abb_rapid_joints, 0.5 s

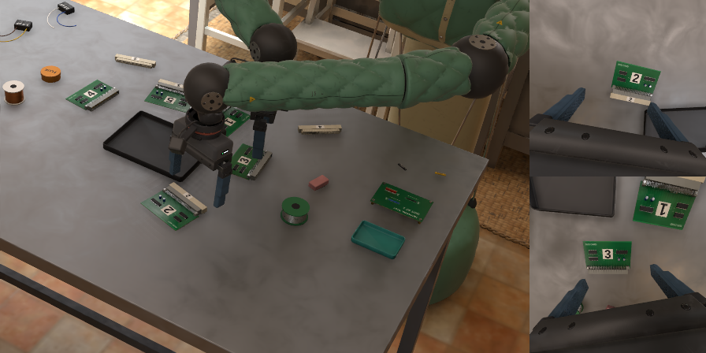R joints 102 32 -108 99 -82 77 -48, 797 -72 67, 0 0 -100, -92 -39 0, 110. L joints 89 6 -91 53 87 -85 -143, 1007 -83 72, 8 -1 -100, -18 -98 -1, 110. Torso joints 606. Camera 2033 610 1153, -67 -36 -65, -54 83 10
T_ROB_R: MoveAbsJ [101.7,31.6,-107.8,98.6,-82.1,76.8,-48.3], vmax, fine, tool0;
T_ROB_R: g_MoveTo 109.8;
T_ROB_L: MoveAbsJ [89.4,6.0,-90.6,53.3,86.6,-85.3,-143.1], vmax, fine, tool0;
T_ROB_L: g_MoveTo 109.8;
Set_torso [605.6];

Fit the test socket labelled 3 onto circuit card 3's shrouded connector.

T_ROB_R: MoveAbsJ [100.5,30.8,-109.5,95.1,-82.8,74.9,-37.3], vmax, fine, tool0;
T_ROB_L: MoveAbsJ [89.4,6.1,-90.6,53.4,86.6,-85.3,-143.1], vmax, fine, tool0;
T_ROB_L: g_MoveTo 110.0;
